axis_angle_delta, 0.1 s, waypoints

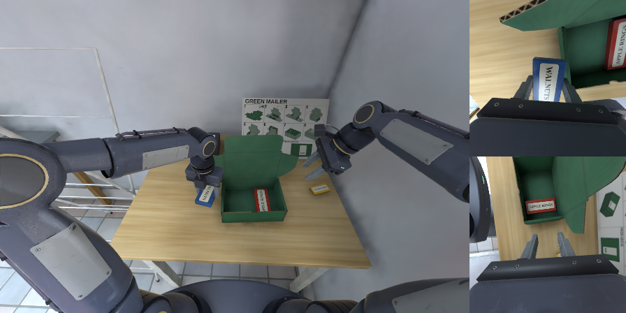R 433 -219 1021, 13 38 -92, 99 -1 14, 40. L 406 112 922, 0 1 -100, -23 -97 -1, 57. Base. Camera 55 3 1430, 73 3 -69, 4 -100 0

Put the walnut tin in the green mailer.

right position: -0.1 0.0 0.0; rotation: -0.90 -0.44 -0.07 0.3
left position: 1.2 -6.0 0.0; rotation: -0.06 -0.06 1.00 8.0; gripper: 4.7
base: 0.1 0.0 0.0
